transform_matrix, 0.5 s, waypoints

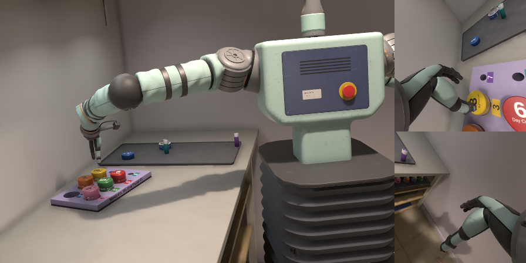R 379 -136 163, -1 0 -100, 100 0 -1, 81, tips 13 -10 103, 18 89 104, 3 90 105. L 258 679 89, -1 0 -100, -96 -29 1, 60, tips 13 -3 104, 20 -76 105, 5 -75 105. Base. Camera -1258 406 544, 97 -5 -25, -7 -99 -8
right matrix: 0.001 1.000 -0.005 0.379 1.000 -0.001 -0.002 -0.136 -0.002 -0.005 -1.000 0.163; gripper: 0.081; thumb: 0.013 -0.010 0.103; index: 0.018 0.089 0.104; middle: 0.003 0.090 0.105
left matrix: 0.285 -0.958 -0.008 0.258 -0.959 -0.285 -0.003 0.679 0.001 0.008 -1.000 0.089; gripper: 0.060; thumb: 0.013 -0.003 0.104; index: 0.020 -0.076 0.105; middle: 0.005 -0.075 0.105
base: 0.000 0.000 0.000

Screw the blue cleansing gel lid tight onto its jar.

right matrix: 0.001 1.000 -0.005 0.379 1.000 -0.001 0.000 -0.136 0.000 -0.005 -1.000 0.163
left matrix: 0.396 -0.918 -0.004 0.312 -0.918 -0.396 0.001 0.655 -0.003 0.003 -1.000 0.076; gripper: 0.059; thumb: 0.014 -0.003 0.104; index: 0.020 -0.075 0.105
